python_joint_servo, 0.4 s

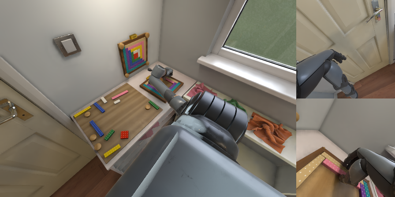R joints 6 33 15 69 -22 -71 81, 441 -711 35, 0 -27 -96, -2 -96 27, 27, tips 17 25 124, 25 68 124, 6 67 124, -13 40 66. L joints 1 45 24 118 49 -90 5, 495 472 236, 0 0 -100, -100 0 0, 96, tips 17 13 122, 29 -106 123, 6 -107 125, -18 -107 121. Torso joints 690. Base. Head -50 51. Camera 99 -58 640, 40 -49 -78, -77 -64 0
right.servo_j([0.101, 0.570, 0.258, 1.208, -0.391, -1.237, 1.416])
right.gripper.move(0.027)
right.move_thumb(0.017, 0.025, 0.124)
right.move_index(0.025, 0.068, 0.124)
right.move_middle(0.006, 0.067, 0.124)
right.move_ring(-0.013, 0.040, 0.066)
left.servo_j([0.013, 0.788, 0.411, 2.067, 0.862, -1.566, 0.093])
left.gripper.move(0.096)
left.move_thumb(0.017, 0.013, 0.122)
left.move_index(0.029, -0.106, 0.123)
left.move_middle(0.006, -0.107, 0.125)
left.move_ring(-0.018, -0.107, 0.121)
torso.move(0.690)
base.move(0.000, 0.000, 0.000)
head.move(-0.878, 0.888)

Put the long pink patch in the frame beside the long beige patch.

right.servo_j([0.094, 0.560, 0.256, 1.224, -0.400, -1.246, 1.420])
right.gripper.move(0.026)
right.move_thumb(0.017, 0.026, 0.124)
right.move_index(0.025, 0.067, 0.125)
right.move_middle(0.006, 0.068, 0.124)
right.move_ring(-0.013, 0.040, 0.067)
head.move(-0.876, 0.888)
